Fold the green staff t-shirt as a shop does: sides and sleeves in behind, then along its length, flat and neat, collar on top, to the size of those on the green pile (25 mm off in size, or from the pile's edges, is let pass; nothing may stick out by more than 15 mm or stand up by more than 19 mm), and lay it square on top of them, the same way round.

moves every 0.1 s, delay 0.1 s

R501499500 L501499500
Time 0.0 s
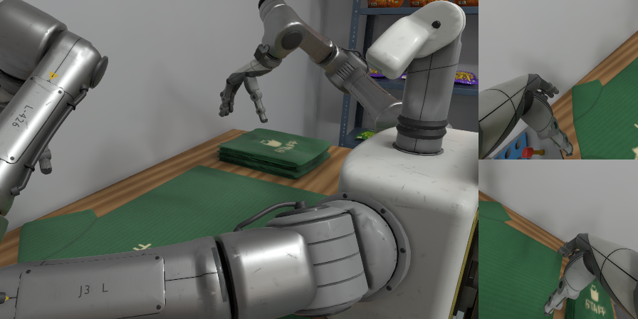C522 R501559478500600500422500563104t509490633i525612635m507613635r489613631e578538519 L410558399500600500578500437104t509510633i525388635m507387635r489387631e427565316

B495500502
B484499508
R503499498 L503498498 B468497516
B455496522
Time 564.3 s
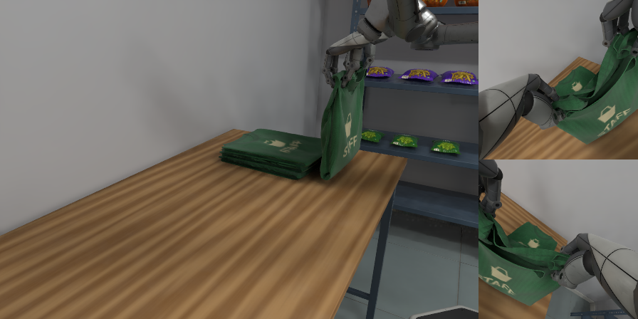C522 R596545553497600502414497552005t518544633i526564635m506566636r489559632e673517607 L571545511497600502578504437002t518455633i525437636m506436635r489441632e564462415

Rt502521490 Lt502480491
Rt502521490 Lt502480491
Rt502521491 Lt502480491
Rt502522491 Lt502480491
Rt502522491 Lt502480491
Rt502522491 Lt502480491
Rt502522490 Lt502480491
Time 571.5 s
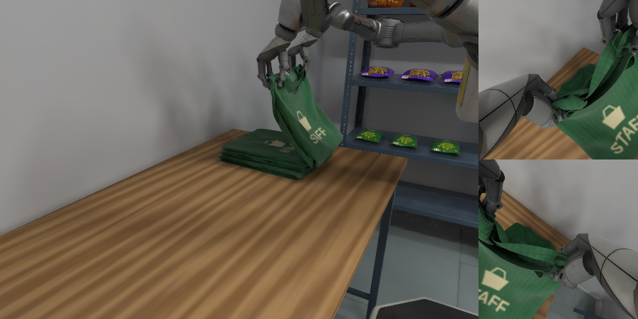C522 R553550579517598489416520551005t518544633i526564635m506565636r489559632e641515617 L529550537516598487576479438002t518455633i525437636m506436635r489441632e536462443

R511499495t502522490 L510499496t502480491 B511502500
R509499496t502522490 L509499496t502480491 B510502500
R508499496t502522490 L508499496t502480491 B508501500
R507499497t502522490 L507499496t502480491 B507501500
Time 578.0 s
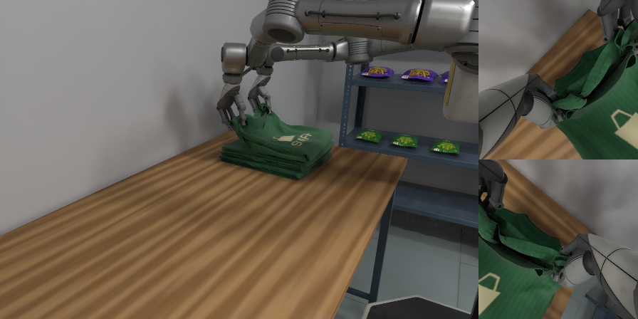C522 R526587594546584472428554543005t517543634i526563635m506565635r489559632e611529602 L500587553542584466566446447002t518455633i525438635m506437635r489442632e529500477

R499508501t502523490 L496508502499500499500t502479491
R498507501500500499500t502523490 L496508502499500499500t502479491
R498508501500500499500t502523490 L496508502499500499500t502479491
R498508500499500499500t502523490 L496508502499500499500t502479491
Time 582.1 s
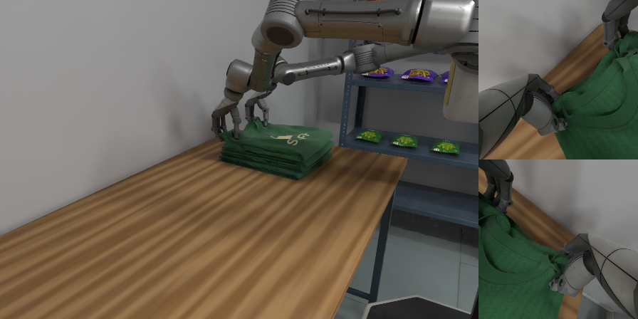C522 R519599598521597488417524550030t515527634i525574635m507574635r489574632e618537606 L492599559519597485576476439027t515471635i525427635m506427635r488427631e528502476

R499499500503500505500t499495500i500505500m500505500r500505500 L499500500504500504500t499505500i500495500m500496500r500495500
R499499501503500504500t500497500i500502500m500502500r500502500 L499500500503500504500t500501500i500499500m500499500r500499500
R499499500502500504500t499494500i500505500m500505500r500505500 L499499500503500503500t499504500i500496500m500496500r500496500
R499500500501500503500t499497500i500502500m500502500r500502499 L499499500503500502500t500501500i500499500m500498500r500499500
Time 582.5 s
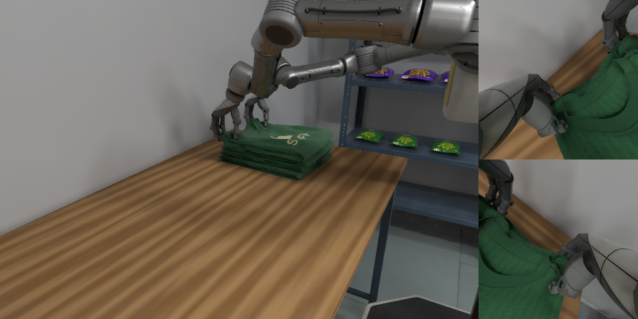C522 R518599599515599492415517551040t514522634i525578635m507578635r489579632e621539606 L491599560513599489577483438034t514475635i525424635m506424635r488423631e527501474

R499500501501500503500t499494500i500505500m500505500r500505499 L499499500502500502500t499504499i500496500m500495500r500495500
R498499501502500502500t499497500i500502500m500502500r500502500 L499500501501500502500t500501500i500499500m500499500r500499500
R498499501502500502500t499494500i500505500m500505500r500505500 L499500501502500502500t499504500i500496500m500496500r500496500
R498499500501500502500t500497500i500502500m500502500r500502500 L499499501502500502500t500502500i500498500m500498500r500498500
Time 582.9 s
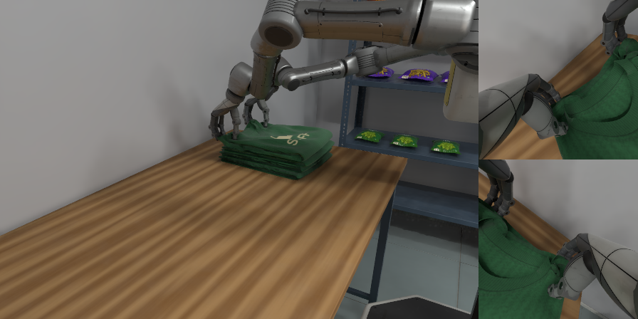C522 R517599600511599494415513551050t513517634i525583635m507583635r489583631e621540607 L489599561510599492577487438041t514478634i525421635m506420635r488420632e526502473

R499499500501500502500t499494499i500505500m500505500r500505500 L499499500502500502500t499505500i500495500m500495500r500495500
R499499500501500502500t500497499i500502500m500502500r500502500 L499499501501500502500t500501500i500499500m500499500r500499500
R498499501501500502500t499495499i500505500m500505500r500505500 L499499501501500502500t499504500i500496500m500496500r500496500
R498499501501500502500t500497500i500503500m500503500r500503500 L499499501t500502500i500498500m500499500r500498500
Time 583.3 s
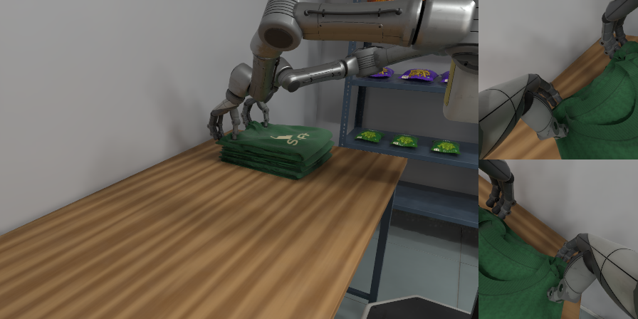C522 R516599600509600495415510551060t512511633i525587635m507587635r489588631e622541607 L488599562507600494577490437049t513482634i525417635m506417635r488416632e526503472

R498499501t499495500i500505500m500505500r500506500 L499499500501500501500t499505500i500495500m500495500r500495500
R499499500501500501500t500498501i500502500m500502500r500503500 L499499501501500501500t500501500i500499500m500499500r500499500
R499499500t499496500i500505500m500505500r500505500 L499499501t499504500i500496500m500496500r500496500
R499499500t500498500i500503500m500503500r500502500 L499499500t500501500i500498500m500498500r500498500
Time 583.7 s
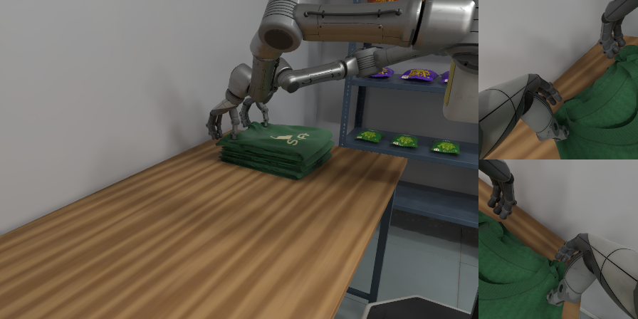C522 R514599601507600496414508551069t511507634i525592635m507592635r488593631e621541606 L487600563506600495578492437056t513486634i525413635m506413635r488412632e526504472

R499499500t499495500i499505500m500505500r500505500 Lt499505500i500495500m500495500r500495500
L500499499t499507500i500493500m500493500r500493500
Lt499508499i500492500m500492500r500492500
Ri500501500
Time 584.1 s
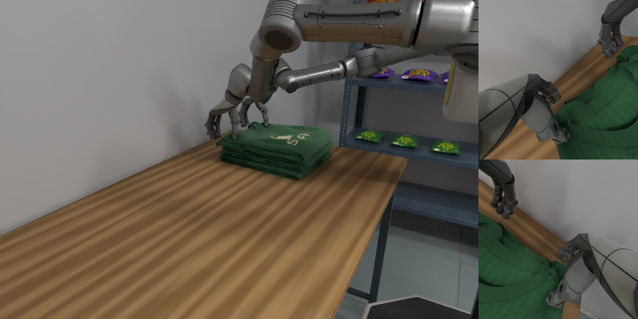C522 R514599601507600496414508551079t511502634i524597635m507597635r488598631e621541606 L487600563506600495578492437069t512492634i525406635m507406635r488405632e526504473

hold
Rt500501500 Lt500501500
R501498499r500499500 L501497499e502500503
R501495499t500506500i500497500m499498500r500496500 L501495499501500501500e502497504
R502491499501500501500t500502500i500499500m499499500r500499500 L501491498t500499500i500501500m500501500r500501500e501495502
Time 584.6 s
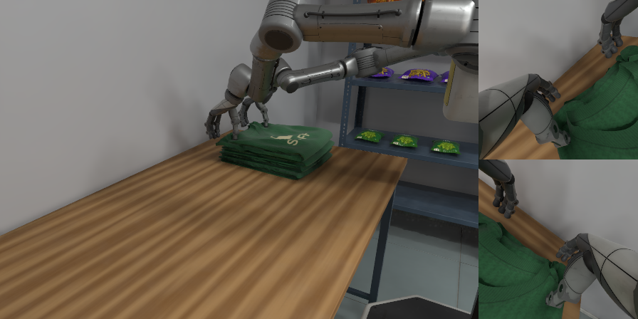C522 R514599601507600496414508551079t511502634i525597635m507597635r488598631e621541606 L487599563506600495578492437077t511496634i525403635m507402635r488402632e526504473

R502487499501500502500t500503500i500499500m500499500r500498500 L502487497501500501500e499495497
R502484498t500509500i500495500m500496500r500496500 L503484497501500501500t500497500i500503500m500503500r500502500e499493497
R503481498501500502500t500501500i501500500m501500500r500499500 L503481496501500502500t500493500i500503500m500502500r500505500
R504480498501499502500t500507500i500496500m500497500r500497500 L503480495501501502500t500498500i500501500m500501500r501500500
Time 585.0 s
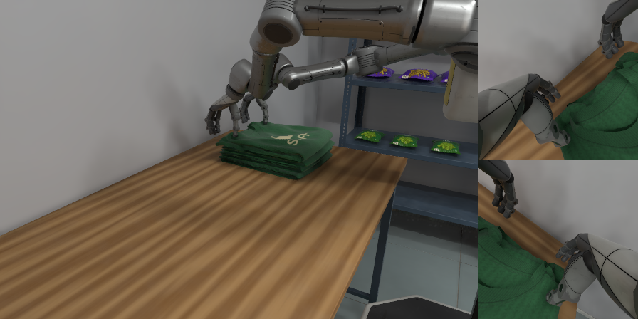C522 R514595601505600497414506551071t512507634i524595635m506595635r488595631e622539607 L487595563504600497578494437075t511495634i525404635m507404635r488403632e526500471

R505479498501499502500t500499500i500499500m500499500r500499500 L504479495t500498500i500501500m500501500r500502500
R506479498501498501500t500501500i500497500m500497500r500498500e503490505 L505480494501502501500t500492500i500505500m500504500r500503500
R507480499501497501500t500504500i500498500e504489506 L507480493502503501500t500499500i500501500m500501500r500501500
R507481499501497501500t500501500i500499500m500499500e504490506 L507482493502503501500t500498500i500503500m500503500r500502500
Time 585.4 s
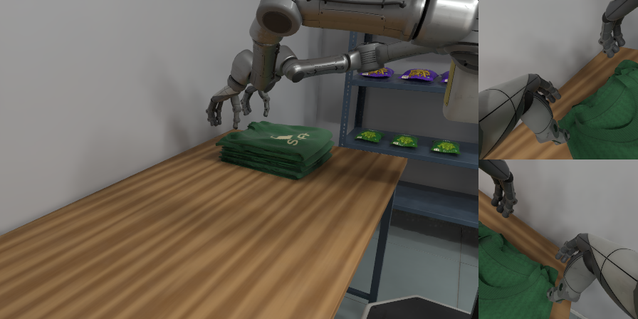C522 R516587601502600499413502550066t512510634i525592635m507593635r488593631e624536610 L488587561502600498577497436066t512489634i525407635m507406635r488406632e525494467

R506483499501497501500t500501500i500499500r500498500e504492505 L506484493501503501500t500497500i500502500r500503500
R505486499500497501500t500507500i500495500m500497500r500497500 L505486494t501489500i500506500m500503500r500504500
R505489499500498501500t500501500i500499500m500499500r500499500 L505489495500502500500t500499500i500502500r500501500
R504494500t500501500i500499500m500499500r500499500 L504494496t499503500m500502500r500501500
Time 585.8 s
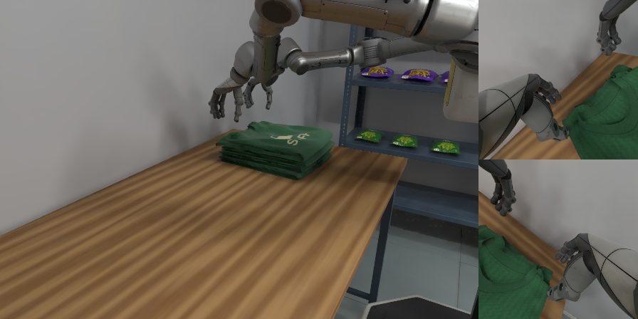C522 R518580601500600500411500546060t513514634i525589635m507591635r489590631e627532613 L490580559500600500574500433057t513484634i525411635m506409635r489410632e524489462

R502497499t500497500i500501500m500499500 L502497497500501500500
hold
L501499499
hold
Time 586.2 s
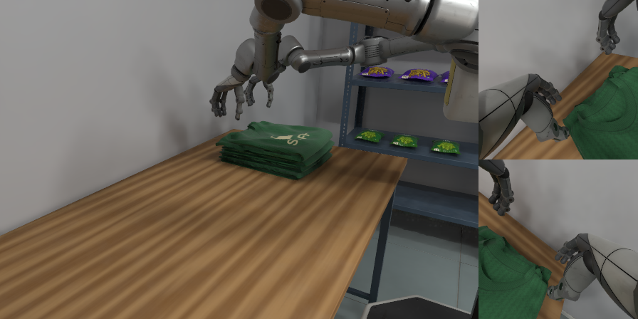C522 R519579601500600500411500545059t513514634i525589635m507589635r489590631e628532614 L491579558500600500573500432059t513486634i525412635m506411636r489410632e524488461

Rt500501500r500498500 L501500499t500498500i500501500m500501500r500502500
R502500499499501498500t500506500i500497500m500498500 L501501498499499499500t500494500i500503500m500502500
R502503500498503497500t500501500i500499500m500499500r500499500 L500504497497497497500t500498500m500503500r500502500
R502505501498504496500t500502500i500497500m500496500r500497500 L500506497496496495500t500497500m500502500r500503500
R502508501497505494500t500505500i500497500m500498500r500494500 L500509497495496494500t500491499i500506499m500504499r500506500
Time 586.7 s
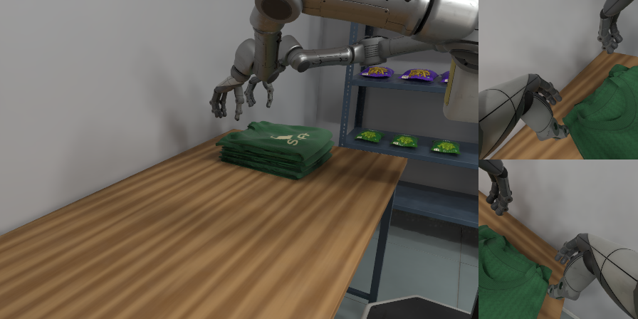C522 R519579601502600499412503547055t513517634i525587636m507588635r489588631e627532613 L491579557502600498574497433053t513483634i525414635m506413636r489412632e524487462

R503509501496506493500t500501500i500499500m500499500r500499500 L500510496495495494500t500498500i500503500m500503500r500502500
R503510500496507494500t500502500i500497500m500497500r500498500 L500512495495495494500t500497500i500505500m500505500r500504500e505506517
R503511500497506495500t501503500i500495500m500495500r500496500 L500512495495495494500m500505500r500504500
R503511500497505495500i500495500m500495500 L500512497495496495500t501497500i500504500m500505500r500506500
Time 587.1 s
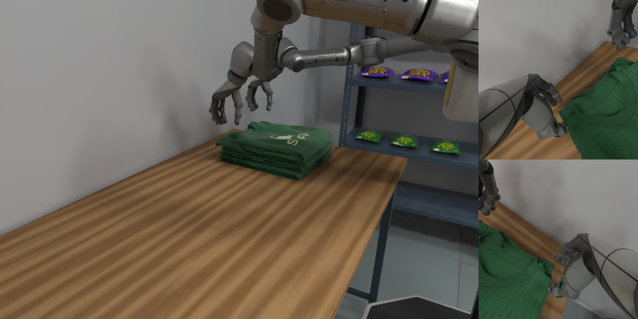C522 R520583601511599493417513554051t513518634i525585636m507586635r489585631e624532611 L491584556512599492578486439045t514479634i525418635m506417635r489417632e526488467

R503512501497504495500t501504500i500495500m500495500r500495500 L500513497496497496500t500499500i500501500m500501500
R501512500498503496500t501504500i500495500m500495500r500496500 L501513497497498497500t500492499i500504500m500502500r500503500
R501513500499502497500t500504499m500498499 L501513497498499498500t500499500i500502500m500502500
R501513499499501498500t500499500i500499500m500499500r500499500 L501513498499499498500i500501500m500501500r500502500
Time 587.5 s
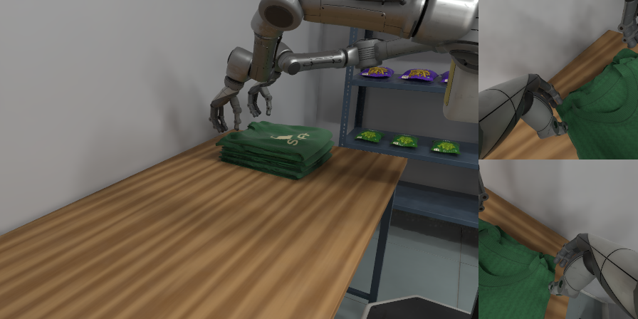C522 R521589602517598488421521558039t514523634i525578636m507579635r489578631e622534609 L491590555519597486579477444038t514476634i525422635m506421635r489423632e526492471

R501514499499500499500t500499500i500499500r500499500 L501514499t500493499i500504499m500503499
R501513499t500507499i500495499m500497500 L501514499t500499500i500501500m500502500
R501512500500500499500t500500501i500499500m500499500 L501513499t500495499i500503500m500502500
R501510499t500500501 L501509499500500500500t499503501i500499501m500500501e502511508
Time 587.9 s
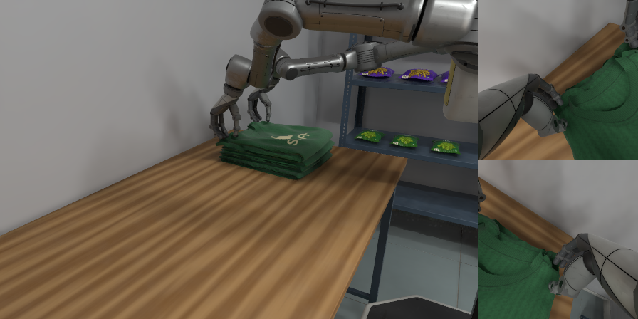C522 R521595602519597486422523558034t514525634i525575635m507577635r489577631e621536608 L491596555521597486579474445029t515471633i525426635m506424635r489424632e526497472

R501507499500500500500t500498500m500499500e496501497 L501507498e502508507
R501504499m500499500 L501504499
Lm500501500
Ri500501500
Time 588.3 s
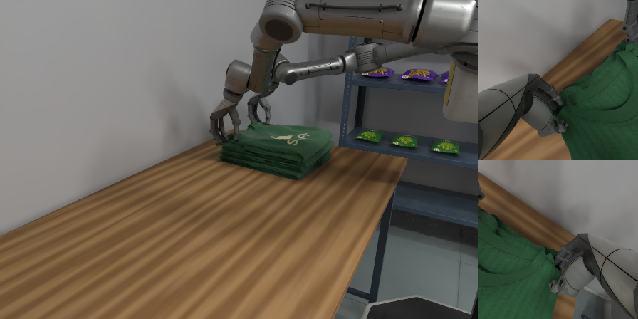C522 R521598602520597486422524558033t514526634i525575635m506575635r489576631e620537607 L491599555521597485579474445032t515473634i525426636m506425635r489425632e527499474

L501501498i500499500
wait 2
Lr500500499
R501500499r500499500 L501501498499500499500t500499500
Rt500503500i500498500m500499500r500496500 L501502499498500498500
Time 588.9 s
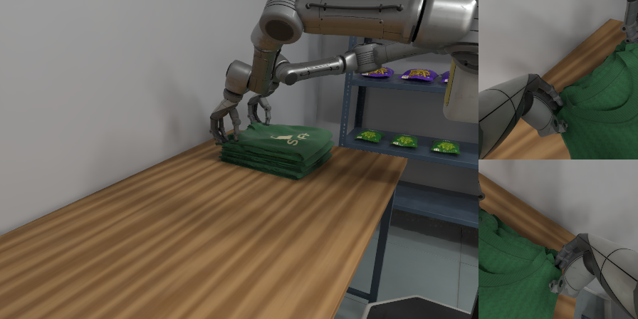C522 R521599602519597486422524558033t515526634i525575635m506575635r489576631e620537607 L491599555521597486579474445032t515474634i525426635m506426635r489425631e527499474

R500500500t501509499i500495499m500498500r500494500 L501503499498500497500t500498500i500501500m500501500r500500501
Rt501517496i499490498m500495499r500495500 L501503499498500497500t500495499i500502500r500504501
Rt502521494i499487497m500493498r500496500 L500502498498500496500t501489497i500505499m500503499r500506501
R500499499499500499500t501514496i499491498r500496500 L501502498497500496500t502482495i499509498m500505499
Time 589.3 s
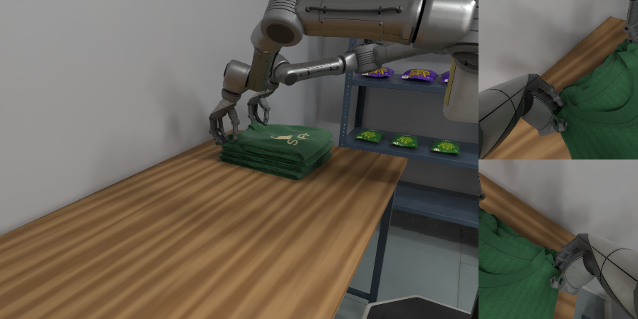C522 R521599602519597486422524558015t517538632i524567634m506572635r489570631e620537607 L491600555524596483578470445026t515470634i525428635m506427635r489428631e527501475

R499499500t499505499i500496499m500496499r500496500 L501502499497500496500t502480494i499511497m500506498r500503500
R499499500499500498500t498497502i500500501m500498501r500496500 L500501500497500497500t501484495i499509498m500505499
R499499500498500498500t498497502r500497500 L499500500497500497500t500490496i499506498m500504499r500503500
R499499500498500497500t498497502m500499501r500497500 L499500500497500497500t499494498i500505499m500504500r500503500
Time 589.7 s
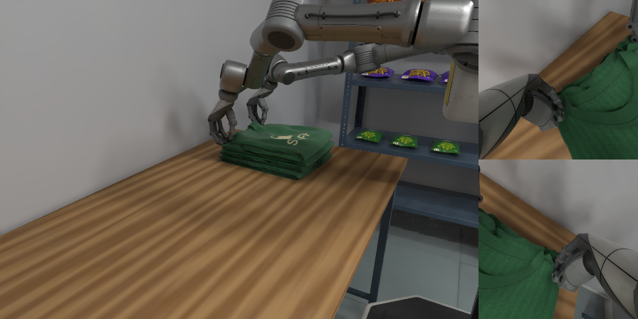C522 R520599602522596484423527558004t518544631i524562634m506566634r489566631e619537606 L490600555529593480577464447000t519450628i524439633m506434633r489432631e528504477

R499499500498500497500t499498501m500498500r500497500 L499500500498500496500t499496499r500503500
R498499501498500497500t499498501r500497500 L499499500498500497500t499496499i500505499m500502500r500503500
R498499501498500497500t499497501i501501501 L500499500498500497500t499497500m500502500r500503500
R499499500498500497500t499497501m500501501r500501500 L500499500t498500501i499503500m500501501r500503500
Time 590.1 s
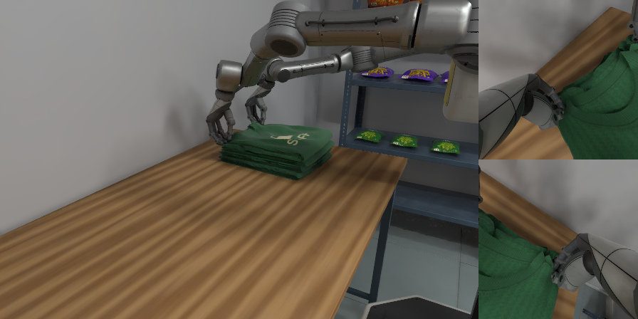C522 R520599603526595481424532557006t517541632i524562634m506564634r489562631e616536604 L490600556534591476575459448000t519449629i524439633m506438633r489436632e530508480

R500499500t499495501i501503501m500502501r500504500 L500499499499500499500t498503502i500501500m500500501
R501498500499500499500t499495502i500504501r500505500 Lt498505502m500499501r500502500
Rt499496501r500504500 Lt498505502i500499501m500499501r500502500
R501499499 Lt498505502i500498501
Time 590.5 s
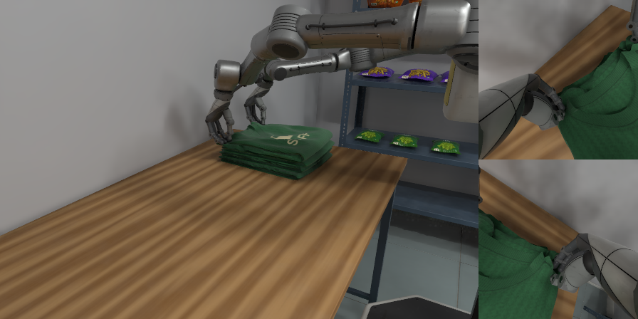C522 R519599603528594479425535556014t516536634i525565635m506566635r489566631e614535603 L489600556536590475574457449000t518454631i524440633m506438634r489439632e531509482

Lt499505502m500498501
Lr500501500
Lt499503501i501498501
R500499499
Li501497501
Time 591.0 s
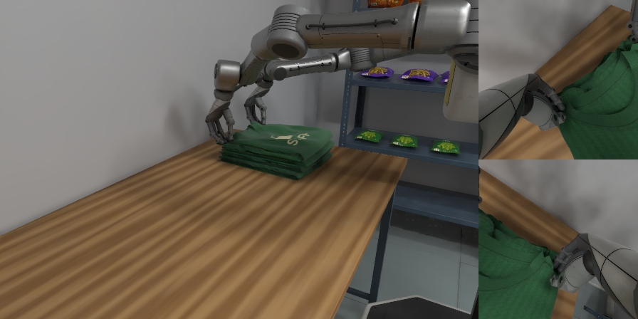C522 R519599603528594479425535556015t516535634i525566635m506566635r489567631e614535603 L489600556536590475574457448004t517459633i524439634m506438634r489441632e531509482

hold
Lt500501500m500499501
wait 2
R501499500500500499500 L501500499500500499500t500501500
R501499500499500498500t500499500i500501500m500502500r500501500 L501500499499500498500t500502500i500497501m500498501r500497500
R500499500497500497500 L501499499498500497500t499505501i500494501m500495501r500492500
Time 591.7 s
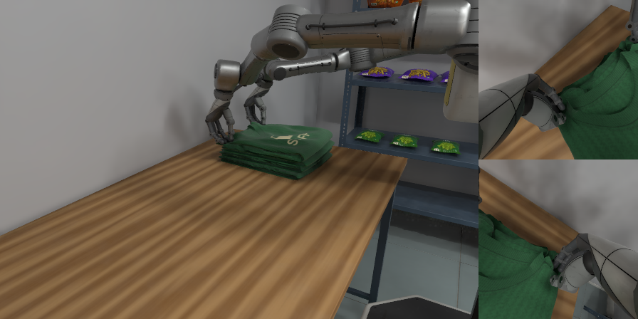C522 R519599603529593479425536556015t516535634i525566635m506566635r489567631e614535603 L489600556536590475574456449006t517461634i525439634m506438634r489441632e531510483

R500499500496500495500t500498500i500502500m500502500r500502500 L501499498498500497500t499503501i500495501m500496501r500493500
R500498500496500494500 L502499498498500497500t499505500i500492501m500493501r500492500
R501497499497500495500t500498500i500503500m500502500r500502500 L502499497497500497500t500501500i501494501m501495501r500498500
R501498499497500495500t500498500i500503500m500502500r500502500 L503499497498500497500t499504500i501491502m501492501r500496500
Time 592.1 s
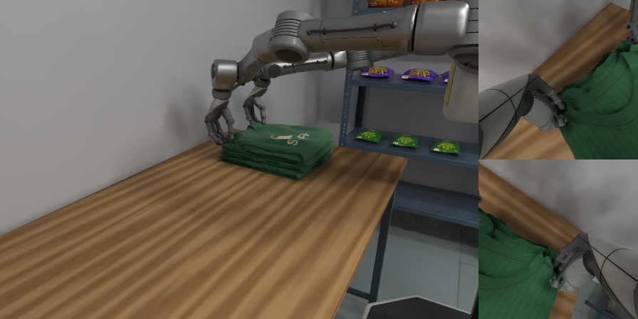C522 R519599604535590474428543554019t516533634i525568635m506568635r489569631e610534600 L489600556540588473572452450013t516465634i524436634m506435635r489433631e534513486

R502498499497500496500 L504499497499500498500t500502500r500499500
R502497498497500496500t499496500i500504500m500504500r500504500 L504499496t499505500i501489501m500490501r500495500
R503497497498500497500t500498500i500502500m500502500r500502500 L506499495t500501500i501491501m500493502r500499500
R505497496499500498500t499496500i500504500m500504500r500504500 L507499494t499504500i501489501m500491502r500496500
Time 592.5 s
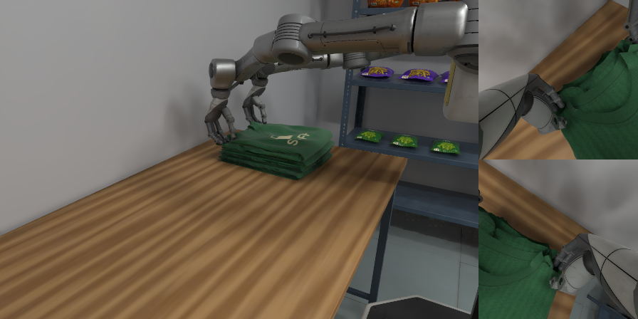C522 R520598603540586470431550552024t515531634i525571635m506571635r489572631e606532596 L490599556543586471570449451022t515469634i525431635m507430634r489430631e535514487

R506497495499500499500 L507500494t499504500i500488501m500491501r500496500
R506498496 L508501494m500492501
R506499496 L508502494
R506499495 L508503494499500499500i501494501m500497501
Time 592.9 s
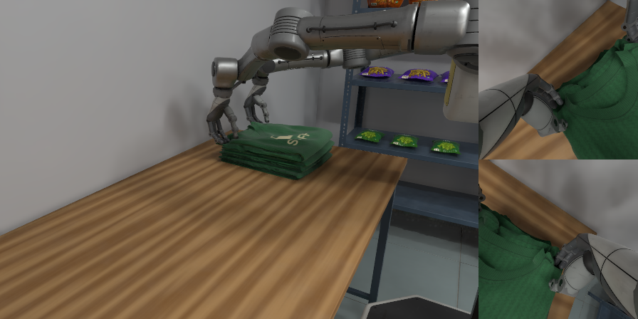C522 R521597602542585468432553551032t515527634i525575635m507575635r489575631e607532597 L492598554542586471571449451035t515473634i524423635m507422635r489425631e532510484

R506499495 L508504493i501497501
R505498496 L508504493i500503500m500504500e501501501
R505498496 L508504494i500504500m500505500
L507504495t500497500i500501500m500501500r500502500
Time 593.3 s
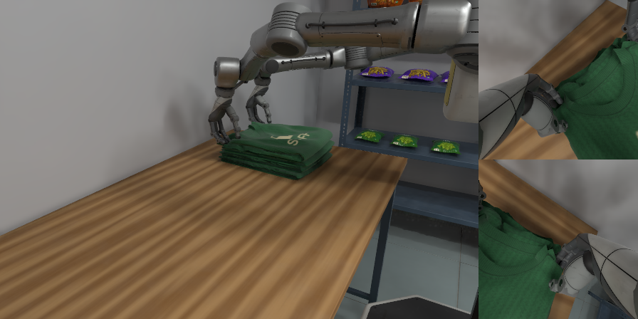C522 R523597600542585468432553551032t515527634i525575635m507575635r489576631e610533599 L493598553542586471571449451036t515474634i525422635m507421635r489425631e531508481

R503499497 L505502495499500498500t501490498i500503500m500500499
Lt501484496i500505499m500502499r500503500
L503502496499500499500t501488497
Lt500496500i500502500m500501501
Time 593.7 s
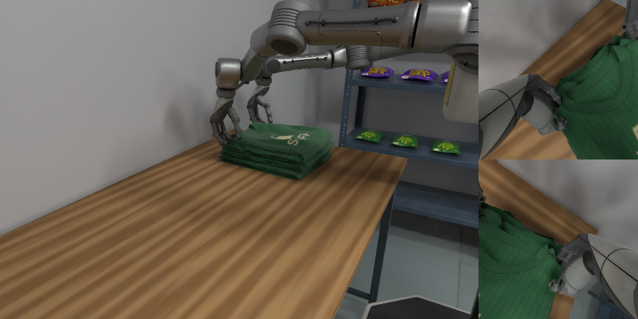C522 R524597600542585468432553551032t515527634i525575635m507575635r489576631e611533600 L495599552543586471570448451022t516465633i525427635m507424634r489427631e530507481

Lt499502501i500499500r500501500
Lt499504501r500501500
R502499498 Lt499505501i500498501
R502499498501500500500 L502500497499500499500t498508501i500498501r500498500
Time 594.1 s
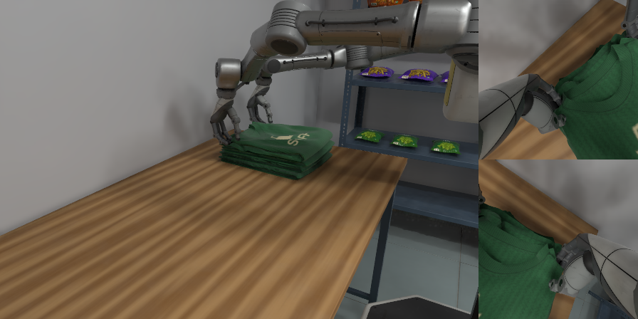C522 R524597600542585468432553551032t515527634i525575635m507575635r489576631e611533600 L495599552543585470570448451019t516463633i525428634m507426634r489429631e530507481

R503499498 L503499497t498509501i500497501r500496500
R504498497 L504499497499500498500
R505498497 L505499496
R505498497 L505499495m500500501
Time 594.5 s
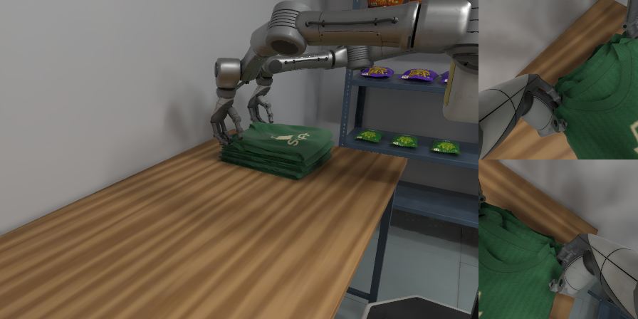C522 R525597599542585469432552551032t515527634i525575635m507575635r489576631e611533601 L495598552544584469569446452030t515472634i524427635m507425635r489425631e531507481

R504499496 L505499495i501498500
R504498496 L505499495
hold
R502499498 L503499497i500499501
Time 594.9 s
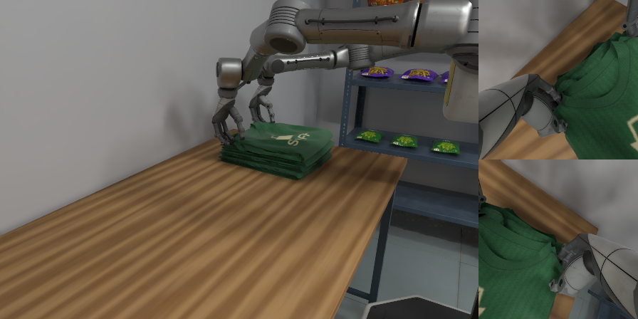C522 R527597598542585469432552551032t515527634i525575635m507575635r489576631e613534602 L497598551545584469569446452031t515473634i525425635m507425636r489425631e530506480

hold
hold
L502500498
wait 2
R502498499 L501499498
R502497499 L501498498
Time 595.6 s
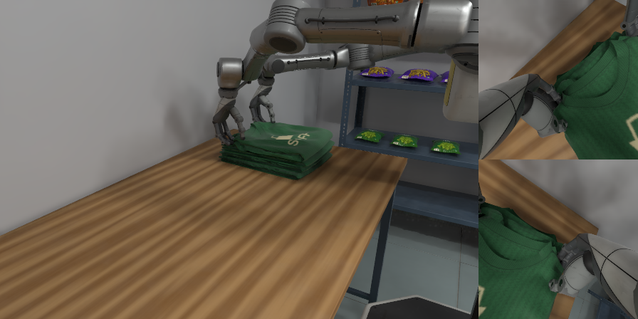C522 R527597598542585469432552551032t515527634i525575635m507575635r489576631e613534602 L497598550545584469569446452031t515473634i525425636m507425636r489425631e529505479

R501497499m500499501 L502497498i499500500
R501496499i500499500r500499500 L502496498m500500499
R501495499m500499500 L501495499499500499500
R501495499 L501494499i500501500
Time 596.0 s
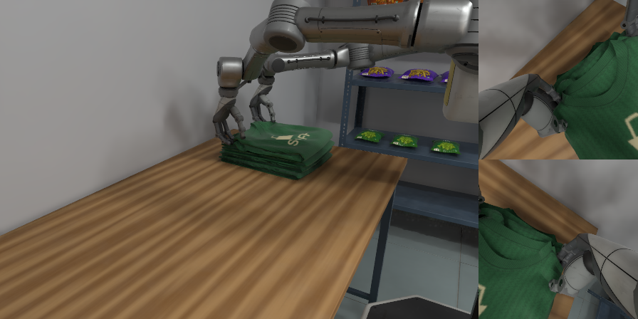C522 R527596598542585469432552551032t515526634i525575635m507574636r489575631e613533603 L497597550545584469569446452031t515473634i524425636m507426635r489425631e529505479

R501495499499500500500 L501495499
R501496499t500501500 L502495498r500501500
R501496499 L502496498
R501497498500500499500 L502496498
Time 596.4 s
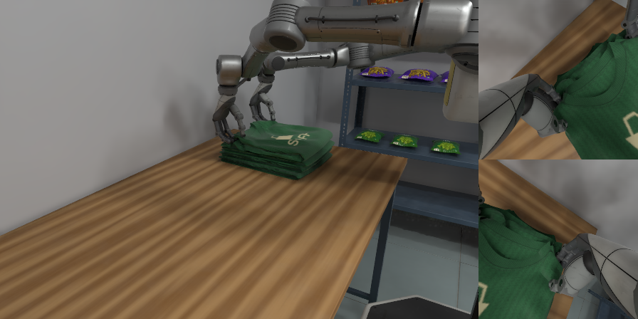C522 R527595598542585468432553551031t515527634i525574635m506574635r489575631e613533603 L498596550545583468568445452031t515473634i524426636m507425635r489425631e530505479

L501497499500500499500
hold
hold
hold
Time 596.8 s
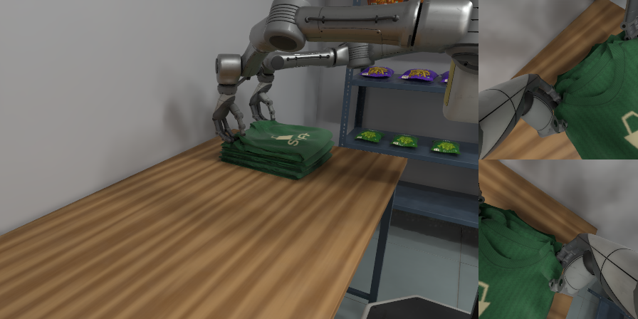C522 R527594598543585468432553551031t515527634i525574635m506574635r489575631e613532603 L498595550546583468568444452031t515473634i524426636m507425635r489426631e530504479

L502499498
hold
Rt500502500i500499500m500499500r500498500 L501499498i500502499m500499500r500501500
Rt500506499i500497499m500498499r500494500 Lt500495499i500505499m500501500r500505500
R501499500t500502500i500498500m500498500r500498500 L501499499499500500500t501488497i500508498m500503499r500505500
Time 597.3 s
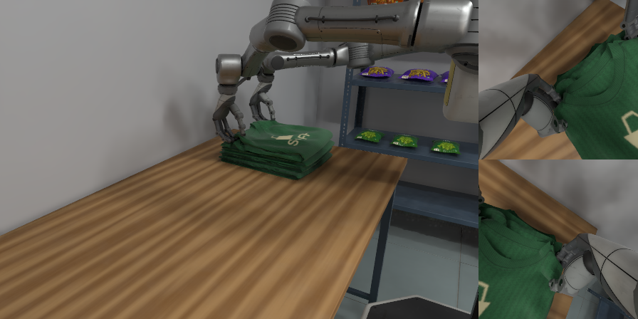C522 R527594598543585468432553551030t515528634i525574635m506574635r489574631e613532603 L498595550546583468568444452031t515473634i524426636m507425635r489426631e529504479

Rt500504499i500498500m500498500r500497500 L501499499t501482495i499510497m500505499
R500499500499500499500t501511497i500494499m500497499r500497500 L500499500t501485496i499509498m500505499r500502500
Rt501519494i499490497m500494498 L500499500500500499500t500490497r500502500
R499499499t501515495r500497500 L500500499t499493498i500505499m500503499r500503500
